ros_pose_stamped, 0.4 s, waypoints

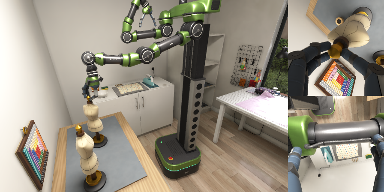R 252 -229 1626, 0 0 -100, 100 0 0, 126, tips 0 -75 146, 12 74 147, -12 74 147. L 825 283 1227, 39 -20 -90, -60 69 -41, 18, tips 0 18 144, 12 -17 146, -12 -17 147. Base. Camera 707 1148 1599, -24 -87 -43, -96 29 -5
right_pose: {position: {x: 0.2522, y: -0.2287, z: 1.6256}, orientation: {x: -0.707, y: -0.707, z: 0.001, w: 0.000}}
right_gripper: {position: 0.1261}
right_thumb: {thumb_x: 0.0000, thumb_y: -0.0749, thumb_z: 0.1456}
right_index: {index_x: 0.0115, index_y: 0.0737, index_z: 0.1467}
right_middle: {middle_x: -0.0115, middle_y: 0.0737, middle_z: 0.1467}
left_pose: {position: {x: 0.8249, y: 0.2830, z: 1.2275}, orientation: {x: -0.358, y: 0.907, z: -0.166, w: 0.147}}
left_gripper: {position: 0.0180}
left_thumb: {thumb_x: 0.0000, thumb_y: 0.0178, thumb_z: 0.1444}
left_index: {index_x: 0.0115, index_y: -0.0172, index_z: 0.1463}
left_middle: {middle_x: -0.0115, middle_y: -0.0175, middle_z: 0.1470}
base: {forward: 0.0000, left: 0.0000, turn_left: 0.000}

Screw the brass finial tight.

right_pose: {position: {x: 0.2526, y: -0.2290, z: 1.6255}, orientation: {x: -0.707, y: -0.707, z: 0.001, w: 0.000}}
left_pose: {position: {x: 0.8283, y: 0.2825, z: 1.2260}, orientation: {x: 0.179, y: 0.974, z: -0.115, w: 0.079}}
left_gripper: {position: 0.0028}
left_thumb: {thumb_x: 0.0000, thumb_y: 0.0054, thumb_z: 0.1398}
left_index: {index_x: 0.0115, index_y: -0.0061, index_z: 0.1417}
left_middle: {middle_x: -0.0115, middle_y: -0.0047, middle_z: 0.1416}
base: {forward: -0.0001, left: -0.0001, turn_left: 0.000}
